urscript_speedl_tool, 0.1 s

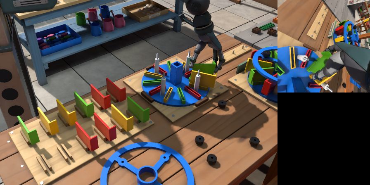R 236 611 887, -25 92 -30, 92 33 23, 85, tips 15 -2 125, 21 99 126, 4 97 125. Base. Camera 680, 0 64 77, 100 0 0

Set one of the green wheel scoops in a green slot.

speedl(in_tool([0.007, -0.006, 0.015, -0.14, -0.11, 0.07]), a=5)
rq_move(69)
set_thumb([0.000, 0.000, 0.000])
set_index([0.000, 0.000, 0.000])
set_middle([0.000, 0.000, 0.000])
set_base([0.000, 0.000, 0.00])
